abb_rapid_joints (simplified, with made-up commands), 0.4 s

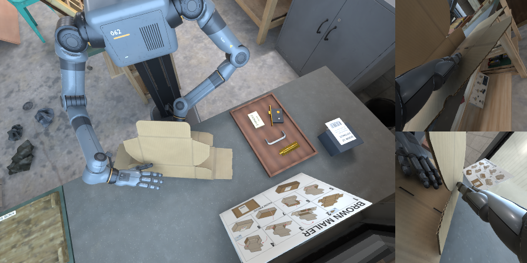R joints 12 36 -15 94 79 -62 -57, 555 -189 821, 11 24 -96, 39 88 27, 33, tips 71 97 73, 33 142 96, 6 152 102, -22 144 97. L joints 24 43 -85 105 -34 -38 80, 408 -25 761, 29 -14 -95, -71 64 -30, 28, tips 58 -103 74, 33 -142 97, 6 -153 102, -22 -144 97. Torso joints 693. Base. Camera 770 67 1690, -38 5 -92, 30 95 -7
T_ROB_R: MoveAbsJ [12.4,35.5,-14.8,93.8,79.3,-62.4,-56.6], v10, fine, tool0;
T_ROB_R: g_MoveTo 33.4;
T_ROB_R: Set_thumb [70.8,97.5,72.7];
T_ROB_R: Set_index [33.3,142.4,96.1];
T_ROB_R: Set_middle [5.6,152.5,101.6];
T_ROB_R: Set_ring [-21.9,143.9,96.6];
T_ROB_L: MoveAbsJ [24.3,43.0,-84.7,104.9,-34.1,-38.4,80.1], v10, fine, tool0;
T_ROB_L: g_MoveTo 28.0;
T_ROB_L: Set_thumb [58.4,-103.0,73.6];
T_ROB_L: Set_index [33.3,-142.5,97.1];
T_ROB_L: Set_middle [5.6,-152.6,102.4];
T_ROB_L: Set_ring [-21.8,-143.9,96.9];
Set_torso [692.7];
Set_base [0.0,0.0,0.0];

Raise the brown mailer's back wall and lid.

T_ROB_R: MoveAbsJ [16.2,34.0,-13.3,83.8,76.3,-56.7,-54.8], v200, fine, tool0;
T_ROB_R: g_MoveTo 33.2;
T_ROB_R: Set_thumb [69.1,98.2,73.0];
T_ROB_R: Set_index [33.4,142.3,96.2];
T_ROB_R: Set_middle [5.6,152.7,101.4];
T_ROB_R: Set_ring [-22.1,143.9,96.6];
T_ROB_L: MoveAbsJ [26.1,42.5,-86.2,104.9,-29.3,-40.1,77.7], v20, fine, tool0;
T_ROB_L: g_MoveTo 14.2;
T_ROB_L: Set_thumb [58.2,-103.4,73.6];
T_ROB_L: Set_index [32.3,-137.5,102.0];
T_ROB_L: Set_middle [5.6,-148.2,106.5];
T_ROB_L: Set_ring [-21.6,-143.6,97.6];
